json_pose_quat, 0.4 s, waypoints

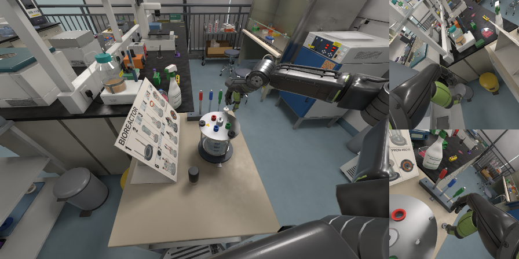R 571 -325 187, -1 1 -100, 100 1 -1, 39, tips 15 20 124, 24 73 125, 6 74 125, -10 40 66, -21 39 59. L 424 386 425, 0 1 -100, -100 0 0, 32, tips 15 -23 124, 21 -71 125, 4 -70 125, -12 -71 121, -27 -72 109. Base. Head -15 46. Camera 101 -20 581, 67 -18 -72, -26 -97 0
{"right": {"position": [0.571, -0.325, 0.187], "rotation": [0.007, -0.702, -0.712, 0.002], "gripper": 0.039, "thumb": [0.015, 0.020, 0.124], "index": [0.024, 0.073, 0.125], "middle": [0.006, 0.074, 0.125], "ring": [-0.010, 0.040, 0.066], "little": [-0.021, 0.039, 0.059]}, "left": {"position": [0.424, 0.386, 0.425], "rotation": [0.004, -0.706, 0.708, 0.004], "gripper": 0.032, "thumb": [0.015, -0.023, 0.124], "index": [0.021, -0.071, 0.125], "middle": [0.004, -0.070, 0.125], "ring": [-0.012, -0.071, 0.121], "little": [-0.027, -0.072, 0.109]}, "base": [0.000, 0.000, 0.000], "head": [-0.260, 0.803]}

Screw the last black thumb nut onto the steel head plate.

{"right": {"position": [0.589, -0.365, 0.075], "rotation": [0.008, -0.505, -0.863, -0.004], "little": [-0.022, 0.039, 0.059]}, "left": {"thumb": [0.016, -0.024, 0.124], "little": [-0.027, -0.073, 0.109]}, "head": [-0.257, 0.803]}
